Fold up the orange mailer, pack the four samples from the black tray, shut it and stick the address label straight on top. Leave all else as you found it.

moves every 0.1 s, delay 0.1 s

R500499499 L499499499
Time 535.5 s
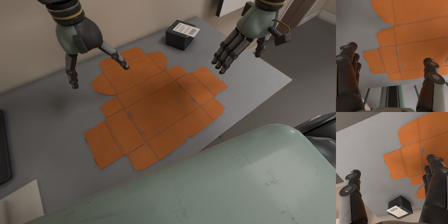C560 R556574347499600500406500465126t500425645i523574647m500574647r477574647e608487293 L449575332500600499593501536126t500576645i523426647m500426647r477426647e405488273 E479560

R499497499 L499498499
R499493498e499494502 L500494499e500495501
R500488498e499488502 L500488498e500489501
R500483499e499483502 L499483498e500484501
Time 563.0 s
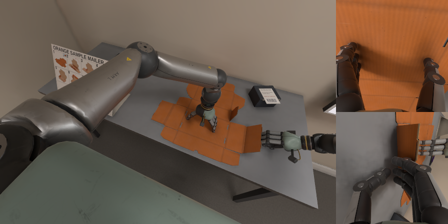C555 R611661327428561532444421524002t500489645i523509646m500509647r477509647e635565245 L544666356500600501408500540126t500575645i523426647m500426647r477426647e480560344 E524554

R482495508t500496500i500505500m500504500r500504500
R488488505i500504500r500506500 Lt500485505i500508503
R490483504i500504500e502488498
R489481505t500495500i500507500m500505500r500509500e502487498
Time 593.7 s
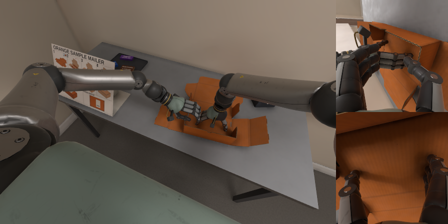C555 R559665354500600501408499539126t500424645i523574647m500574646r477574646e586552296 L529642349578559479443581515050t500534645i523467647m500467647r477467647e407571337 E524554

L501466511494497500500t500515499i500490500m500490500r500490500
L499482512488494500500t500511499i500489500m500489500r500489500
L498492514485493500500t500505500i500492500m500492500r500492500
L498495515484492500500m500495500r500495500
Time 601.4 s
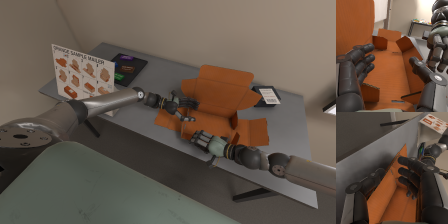C555 R532652324431553550457415531025t500477644i523520646m500520646r477520646e632574246 L532644356595508470471492405069t500544645i523457647m500458647r477455647e415599326 E524554

R508484519t500498501 Lr500494499
R508486520 L498510500496501500500r500494499
R509490521e499489510 L498513499501501499500
R507495519e498492510 L497515497506501497500r500495499
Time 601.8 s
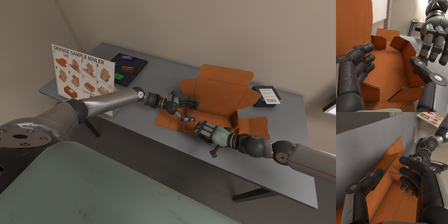C555 R536645332432553550457415531031t500474645i523523646m500523646r477523646e632570249 L532644357595508470471494405069t500544645i523457647m500458647r477455647e415599326 E524554

R503497512 L496515496509501496500
R501499504 L496515496510501496500
Rt500503499 L497515496509502496500r500498500
R502499498i500499500m500499500r500499500 L497514497509502496500t500498500i500502500m500502500r500501500
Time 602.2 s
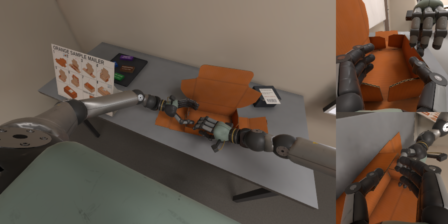C555 R537644336431553550457415531032t500473645i523523646m500523646r477523646e632568251 L531647355595507470470514406069t500544645i523457647m500458647r477453646e415599325 E524554

R514492488t500506499i500496500m500496500r500496500 L497514498505501498500t500495500i500505500m500505500r500506500
R528486479500499499500t500505500 L497515497502500499500t500495500i500508500m500508500r500511500
R540484486499493498500i500496500m500496500r500496500 Lt500495500i500505500m500505500r500513501
R545487499498487497500t500504500i500496500m500496500r500496500 Li500505500m500505500r500512501
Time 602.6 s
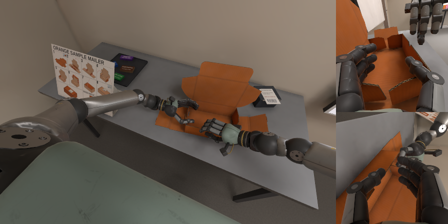C555 R548639330430554547454416529022t500479645i523519646m500519646r477519646e637562242 L531647356595508469468521407052t500534645i523464647m500464647r477459646e415598327 E524554

R547489509497485496500t500504500i500496500m500496500r500496500e502474505 L498514497502500498500i500504500m500504500r500505500
R549490512497484495500t500504500i500496500m500496500r500496500e498473514 Li500504500r500505500
R548490510497486496500t500504500i500496500m500496500r500496500 Lt500496499m500503499r500503499
R549490506498489496500t500504500i500496500m500496500r500496500 L497513496502499498500t500487497i500507499m500508499r500508499
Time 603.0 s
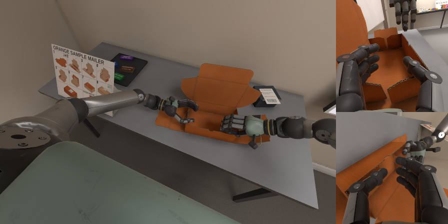C555 R566635333426559531445420522015t500483645i523515646m500515646r477515646e637554243 L531648355595508469468521408046t500531645i523467647m500467647r477464647e416598327 E524554

R550491502498493497500t500504500i500496500m500496500r500496500 Lt500486496i500508498m500508498r500509498
R549491500t500504500i500496500m500496500r500496500 L498513497t500495499i500506499r500507500
R549493499499500499500t500503499i500499500m500499500r500499500 Lt500503501i500501500m500501500
R549494498500500498500t500512495i500494498m500494498r500494498 Lt500508502i500498500m500497501r500501500
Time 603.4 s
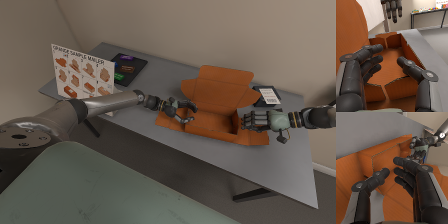C555 R587632333426562524441422519006t500487645i523511646m500510646r477511646e637548245 L531648355595508469468521408026t500519642i523474645m500475645r477471646e415599326 E524554

R549494498500500498500t500502500i500499500m500499500r500499500 Lt500509502i500497500m500496501
R548497497t500506498i500497499m500497499r500497499 Lt500509502i500497501r500499500
R546506497t500496502i500501501m500501501r500501501 Lt500509502i500497501m500497501
R545515496t500502500i500499500m500498500r500499500 Lr500499501
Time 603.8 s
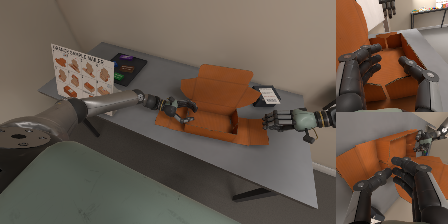C555 R611631332427564525439423519000t500492643i523508646m500509646r477508646e636546246 L531648355595508469468522408035t500524643i523471646m500471646r477470646e415598326 E524554

R539523496500500501500t500497502i500501501m500501501r500501501 Lt500508501
R531525497500500502500 Li500499500m500499500
R519519497 Lt500507501
R509509499 Lt500507501i500499500r500500499
